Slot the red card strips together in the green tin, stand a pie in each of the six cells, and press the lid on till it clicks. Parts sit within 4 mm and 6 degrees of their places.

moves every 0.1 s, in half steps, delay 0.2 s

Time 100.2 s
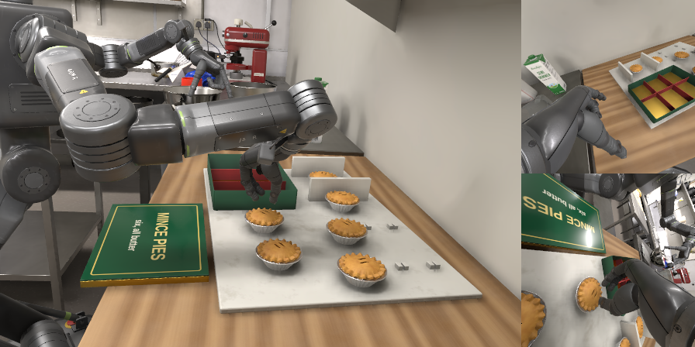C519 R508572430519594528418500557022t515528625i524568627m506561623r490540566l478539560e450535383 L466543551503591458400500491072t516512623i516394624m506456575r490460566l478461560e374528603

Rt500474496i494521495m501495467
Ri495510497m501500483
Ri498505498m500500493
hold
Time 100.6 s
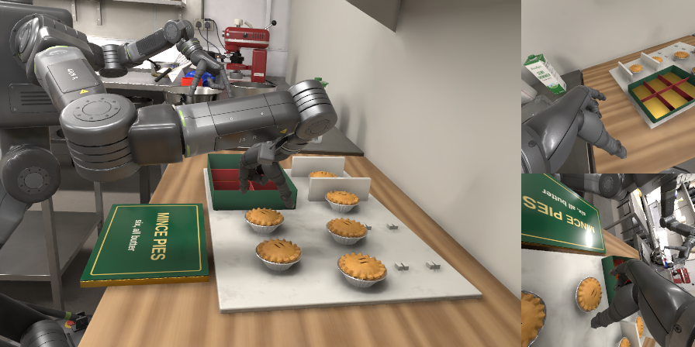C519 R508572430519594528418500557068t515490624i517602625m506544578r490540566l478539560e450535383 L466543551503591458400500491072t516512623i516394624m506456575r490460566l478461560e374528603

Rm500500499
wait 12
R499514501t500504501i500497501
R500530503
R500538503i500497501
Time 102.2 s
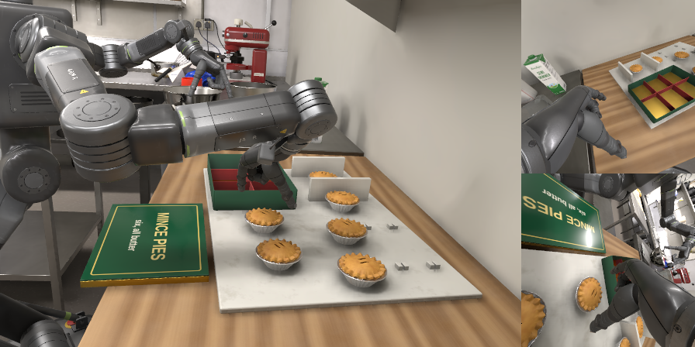C519 R508572430519594528418500557072t515487623i515606624m506544574r490540566l478539560e450535383 L466543551503591458400500491072t516512623i516394624m506456575r490460566l478461560e374528603

R500538503
R499534501
R499530501
R499516501
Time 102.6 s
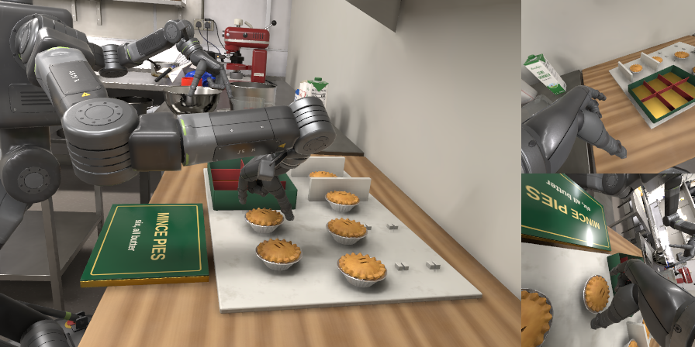C519 R509580430519594528418500557067t515491624i515602625m506544574r490540566l478539560e450537383 L466543551503591458400500491072t516512623i516394624m506456575r490460566l478461560e374528603

R499504501
hold
R497498500t500504501i500495501
Rt500510501i500489501
Rt500513500i500487500
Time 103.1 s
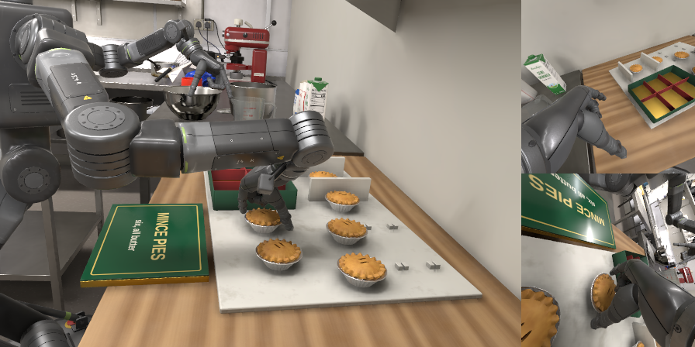C519 R509584430519594528418500557066t515492624i515602625m506544574r490540566l478539560e450538384 L466543551503591458400500491072t516512623i516394624m506456575r490460566l478461560e374528603

Rt500510500i500490500
Rt500502500i500501500
Ri500498501m500500499r500500499l500500499
Rm500500497r500500497l501501498
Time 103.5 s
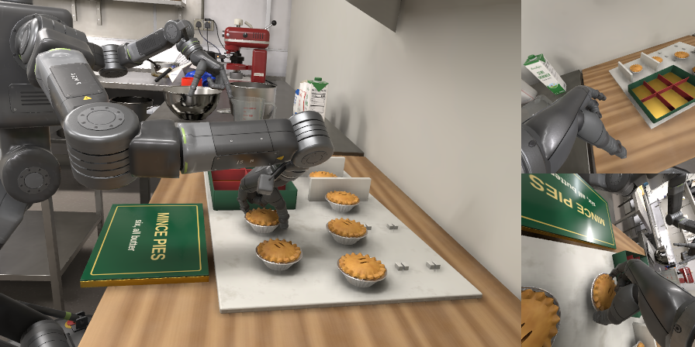C519 R509584430519594528418500557050t515502624i515590625m506544574r490540566l478539560e450538384 L466543551503591458400500491072t516512623i516394624m506456575r490460566l478461560e374528603

Rt500502500i500495500l501500497
Rt500503500m500500497r500500497l501500497
Ri500498500m500500497l500501498
Rt500504500i500498500m500500497r499501498
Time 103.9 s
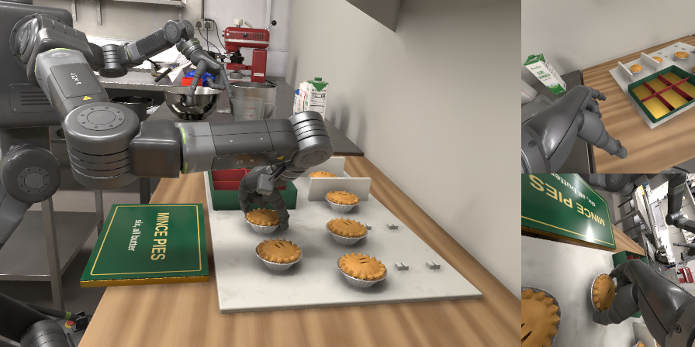C519 R509584430519594528418500557050t515501625i515589626m506544572r491540563l479539557e450538384 L466543551503591458400500491072t516512623i516394624m506456575r490460566l478461560e374528603

Rt500504500i500497500l500501499
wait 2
R499486501t499504500i500496500
R499470501
R497448503
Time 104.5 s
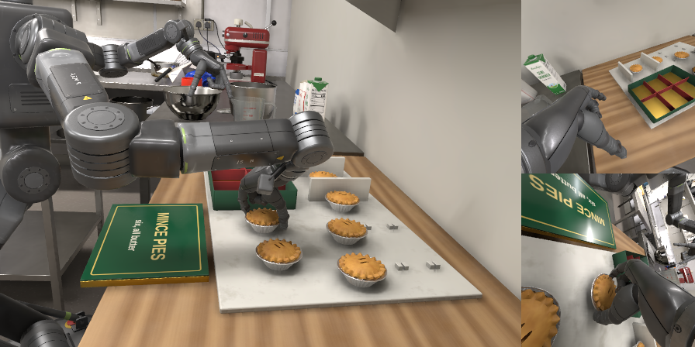C519 R509584430519594528418500557048t515503624i515588626m506544568r490541561l479540555e450538384 L466543551503591458400500491072t516512623i516394624m506456575r490460566l478461560e374528603

R496432504
R497434530t501504500i500496500e514470499
R498452565e523462505
R498472585e532454510
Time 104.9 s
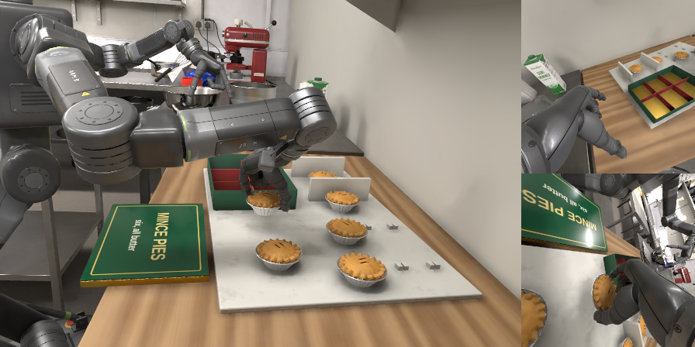C519 R509573431520594528418500557047t514504624i515588625m506544568r490541561l479540555e450536383 L466543551503591458400500491072t516512623i516394624m506456575r490460566l478461560e374528603

R498488585t500505500i500496500
R498496582e532456515
R497498575e528492523
R498496568e526530531
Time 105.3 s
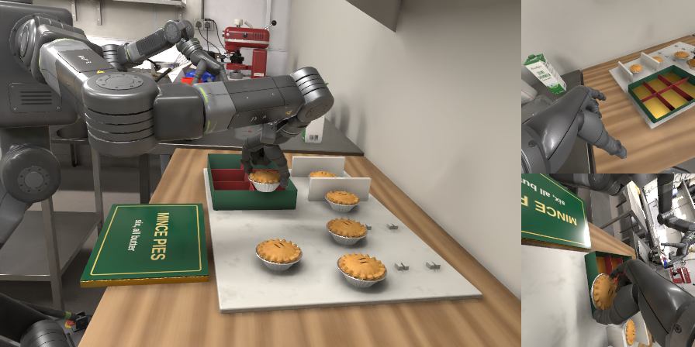C519 R509569446519594527418500557046t515504624i515587625m506544568r490541561l479540555e456527385 L466543551503591458400500491072t516512623i516394624m506456575r490460566l478461560e374528603

R499498569
R498498577
R498498595
R498496601
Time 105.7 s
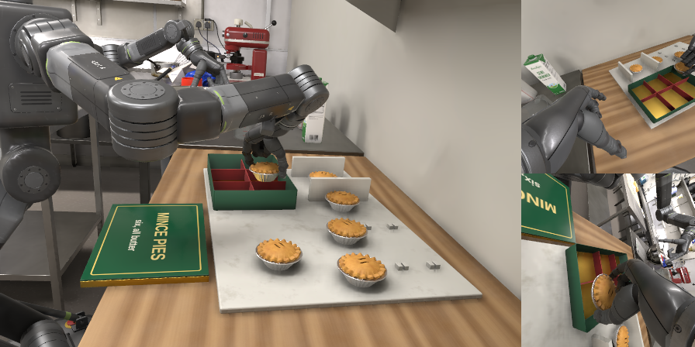C519 R509569462519594528418500557045t515505624i515587625m506544568r490541561l479540555e462530391 L466543551503591458400499491072t516512623i516394624m506456575r490460566l478461560e374528603

R497496589t499505500i500494500
R496500570
R495504553
R497504536
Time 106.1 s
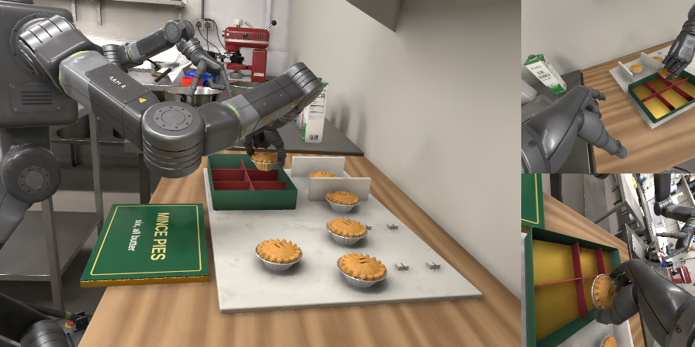C519 R509569482519594528418500557044t514506624i515586625m506544568r490541561l479540555e469540405 L467543552503591458400499491072t516512623i516394624m506456575r490460566l478461560e374528603

hold
hold
Rt501505500
hold
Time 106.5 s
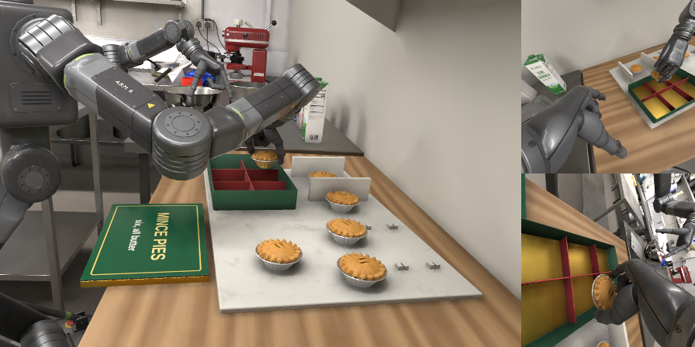C519 R509570488519594528418500557044t514506624i515585625m506544568r490541561l479540555e471544411 L467543551503591458400499491072t516512623i516394624m506456575r490460566l478461560e374528603

hold
hold
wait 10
R497508500
R497520500
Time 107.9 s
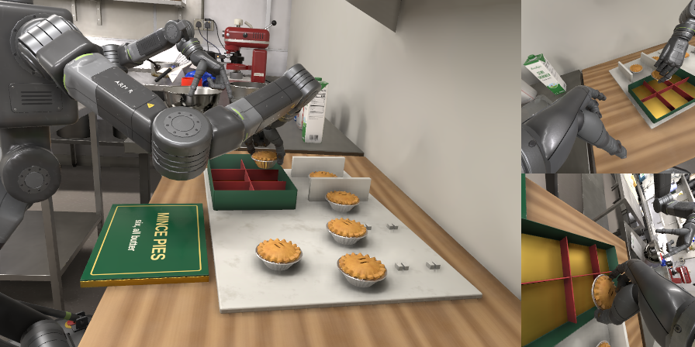C519 R509570488519594528418500557043t515507624i515585625m506544568r490541561l479540555e471544411 L467543551503591458400499491072t516512623i516394624m506456575r490460566l478461560e374528603

R497532500
R497538500
R497538500
R497532500
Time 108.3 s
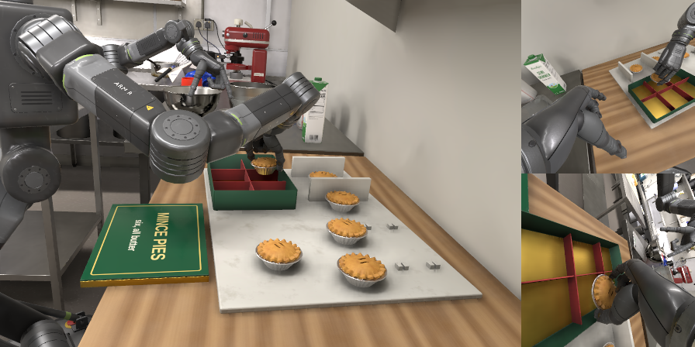C519 R509574488519594528418500557043t515507624i515585625m506544568r490541561l479540555e470545411 L466543551503591458400499491072t516512623i516394624m506456575r490460566l478461560e374528603

R497526500
R497520500t500503500i501497500
R497512500t500501500i500499500
Rt500499500i500501500
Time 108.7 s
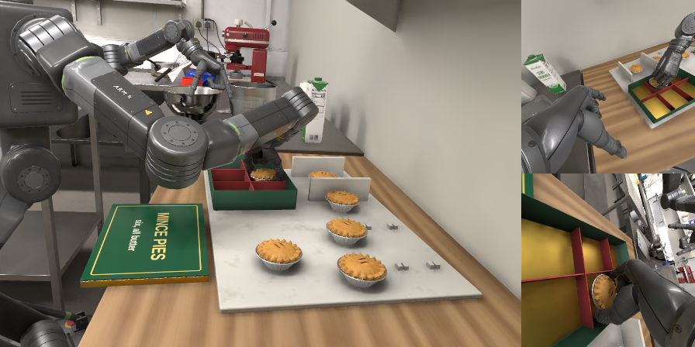C519 R509582488519594528418500557043t515507624i515585625m506544568r490541561l479540555e469547411 L467543551503591458400499491072t516512623i516394624m506456575r490460566l478461560e374528603

Rt500499500i500501500
Rt500498500i500502500
Rt500497500i500503500
Rt500494500i500506500m500500501r500500501l500500501
Ri500507500m500500503r500500502l500500502
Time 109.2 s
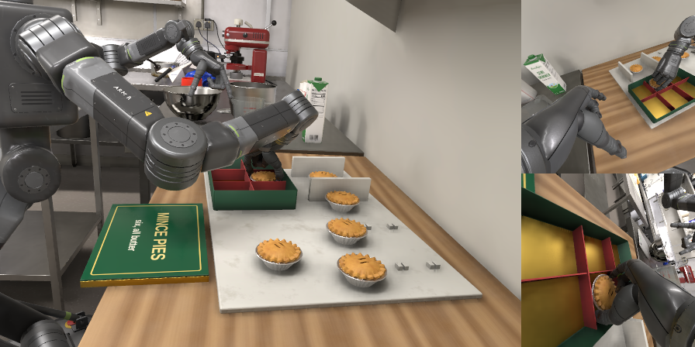C519 R509584488519594528418500557046t515504624i515587625m506544568r490541561l479540555e468548411 L466543551503591458400499491072t516512623i516394624m506456575r490460566l478461560e374528603

Rt500497500m500500504r500499503
Ri500502500m500500504r500499503l500500502
Rr500500502
Rm500500502r500500502
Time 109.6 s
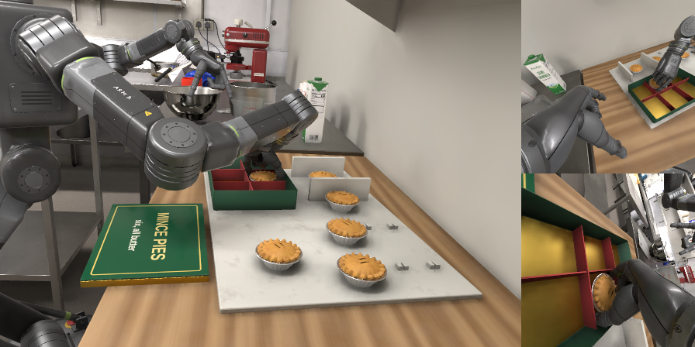C519 R509584488519594528418500557054t515499624i515594625m506544572r490540563l478540557e468548411 L467543551503591458400499491072t516512623i516394624m506456575r490460566l478461560e374528603

Rl500499501
Rr500500501
hold
Rl501500501
hold
Rl501500501
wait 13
R494478497
R493456493t500498500i500502500
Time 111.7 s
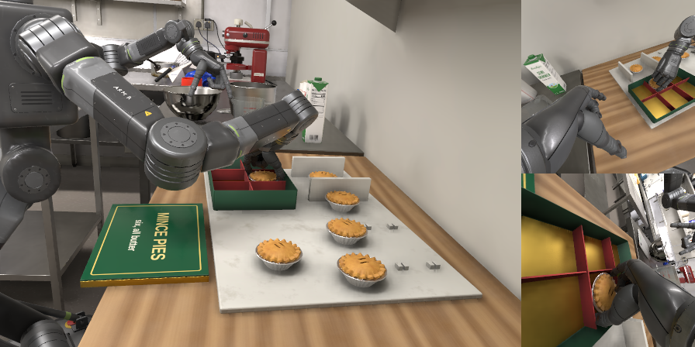C519 R509584488519594528418500557055t515499624i515594625m506544574r490540566l479539560e468548411 L467543551503591458400499491072t516512623i516394624m506456575r490460566l478461560e374528603

R494434495t500493500i500507500
R500428497t500492500i500507499
R529436507500506500500
R562454518500514500500
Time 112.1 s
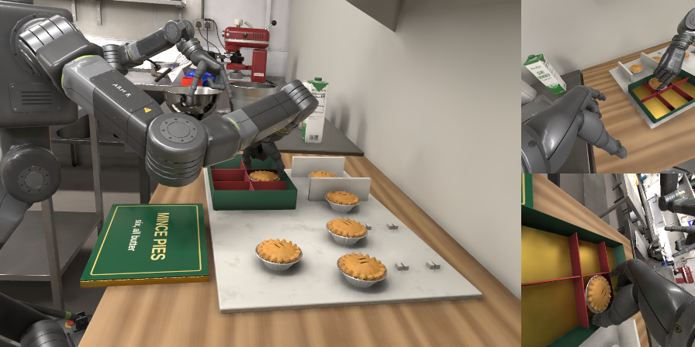C519 R508578487519594528418500557057t515498624i515596625m506544574r490540566l479539560e469545409 L467543551503591458400499491072t516512623i516394624m506456575r490460566l478461560e374528603

R588476528500520500500
R601490532500524500500
R601498532500524500500
R595500529499522499500
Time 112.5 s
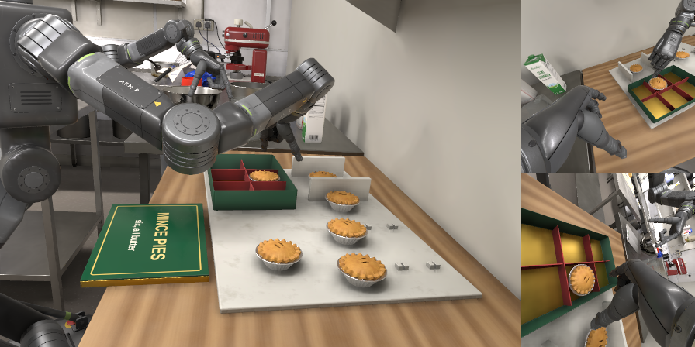C519 R520567490522594526423500564065t514491624i515598626m506544574r490540566l479539560e475543418 L466543551503591458400499491072t516512623i516394624m506456575r490460566l478461560e374528603

R579506523498516496500
R562514518500512497500
R543524512
R530528508
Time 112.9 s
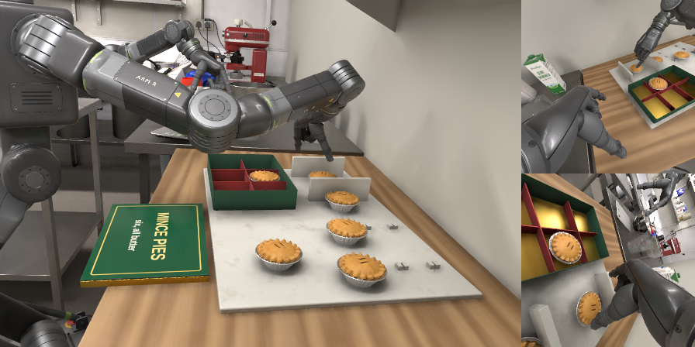C519 R540567495524594523433499575065t515491624i515597626m506544574r490540566l479539560e481537435 L467543551503591458400499491072t516512623i516394624m506456575r490460566l478461560e374528603

R516518506
hold
hold
hold
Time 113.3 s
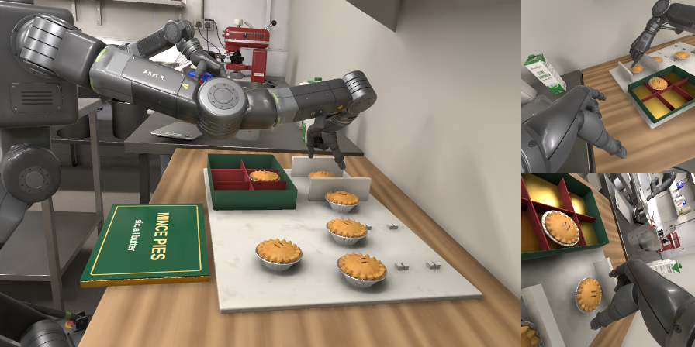C519 R548572498525594522435499576065t515491624i515597626m506544574r490540566l479539560e483534444 L467543551503591458400499491072t516512623i516394624m506456575r490460566l478461560e374528603

hold
hold
hold
hold
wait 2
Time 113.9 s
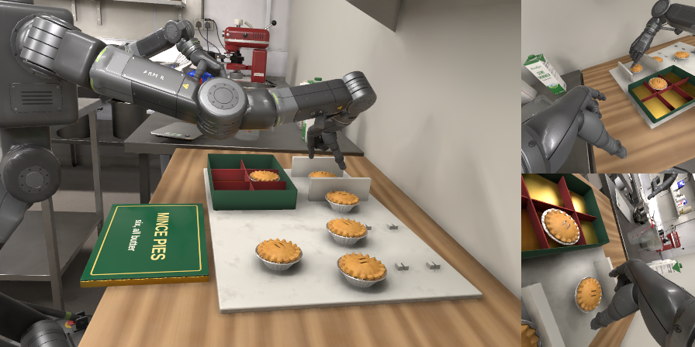C519 R548572498526594522435500576065t515491624i515597626m506544574r490540566l479539560e483534444 L467543551503591458400499491072t516512623i516394624m506456575r490460566l478461560e374528603

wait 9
R499514499
R499530499
R499538499
R499534499
R499532499
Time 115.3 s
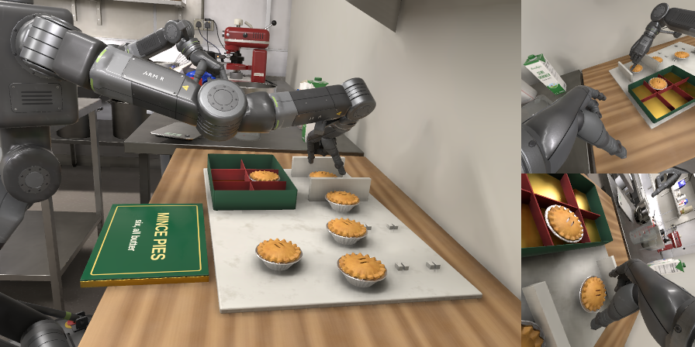C519 R548577497525594522435500576065t515491624i515597626m506544574r490540566l479539560e483535444 L466543551503591458400499491072t516512623i516394624m506456575r490460566l478461560e374528603

R497528500
R496516502
hold
R496498499
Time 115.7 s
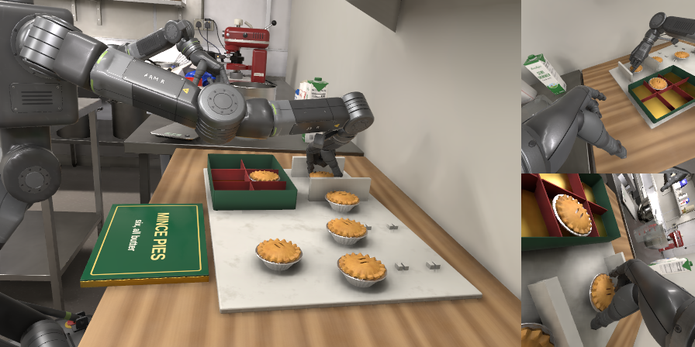C519 R548584497526594522435500576065t515491624i515597626m506544574r490540566l479539560e483537446 L467543551503591458400499491072t516512623i516394624m506456575r490460566l478461560e374528603

Rt500504500i500502499
Rt500509500i500496499
Rt500512500i500493499
Rt500512500
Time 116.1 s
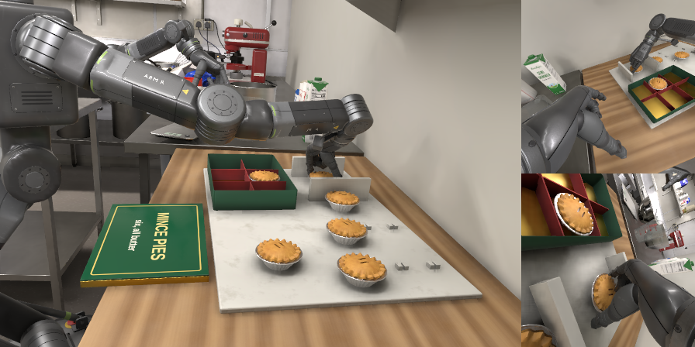C519 R548584497526594522435500576061t515494624i515596626m506544574r490540566l479539560e482537446 L466543551503591458400499491072t516512623i516394624m506456575r490460566l478461560e374528603

Rt500506500i500492499
Rt500502500i500498500
Rt500503501i500497501m500500498r500500498l500500498
Rt500507501i500495501m500500497r500500497
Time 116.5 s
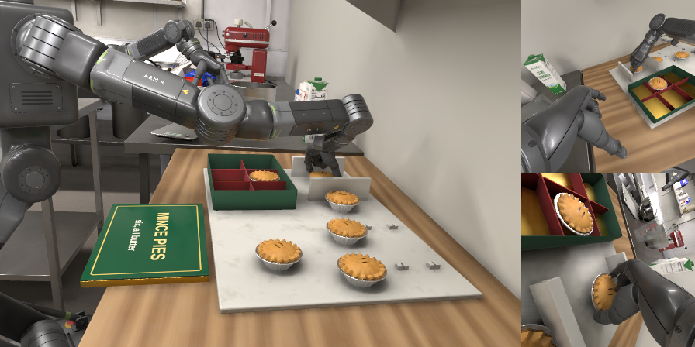C519 R548584497526594522435500576049t515504624i515591625m506544574r490540566l479539560e482537446 L467543551503591458400499491072t516512623i516394624m506456575r490460566l478461560e374528603

Rt500507500m500500497r500500497l500500497
R497496500m500500497r500500497
Rt500505500m500500497r500501498l500501498
Rr500501498
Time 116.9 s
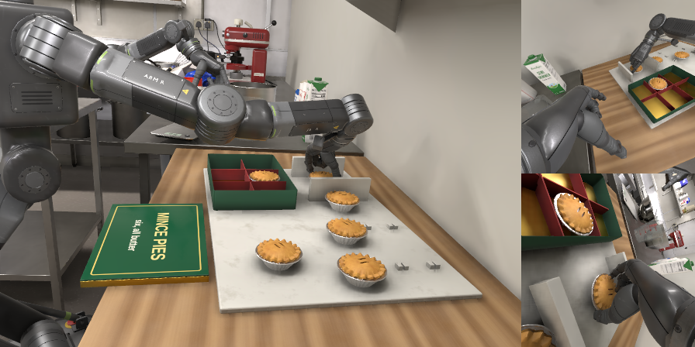C519 R548584497526594522435500576047t515505625i515590626m506544572r490540564l479540557e482537446 L467543551503591458400499491072t516512623i516394624m506456575r490460566l478461560e374528603

hold
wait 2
R494494500
hold
hold
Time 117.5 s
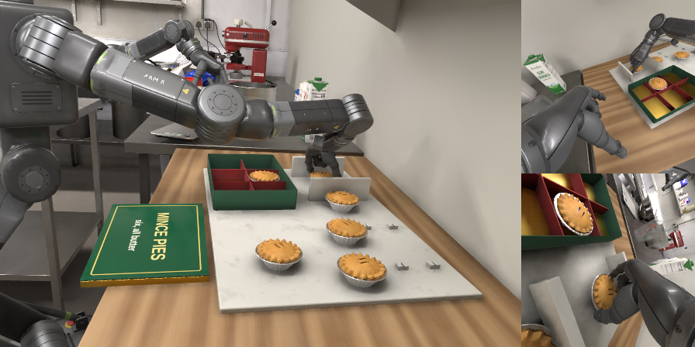C519 R548584497526594522435500576046t515505625i515589626m506544569r490541561l478541555e482537446 L467543551503591458400499491072t516512623i516394624m506456575r490460566l478461560e374528603

R497496500
hold
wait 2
R497482500
R497464500
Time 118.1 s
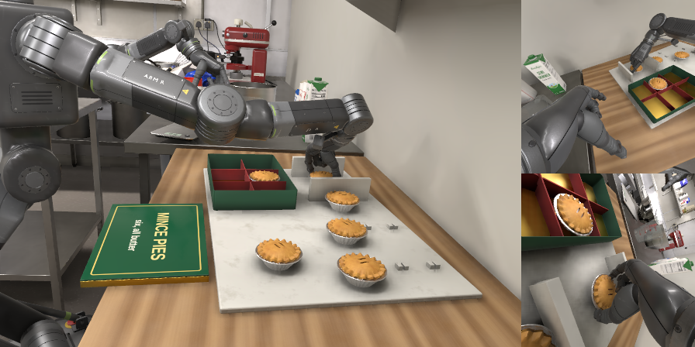C519 R548584497526594522435500576045t515506625i515588626m506544569r490541561l478541555e482537445 L467543551503591458400499491072t516512623i516394624m506456575r490460566l478461560e374528603

R496446499
R492434500
R480426504500498500500e503482479
R465428509500494500500
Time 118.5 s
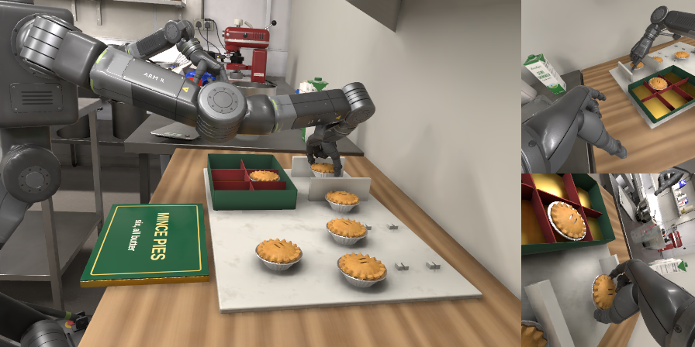C519 R548577497526594522435500576045t515506625i515588626m506544569r490541561l478541555e483536444 L467543551503591458400499491072t516512623i516394624m506456575r490460566l478461560e374528603

R437452516500488500500
R411480524500482500500
R398496526500480500500
R397498528500480500500
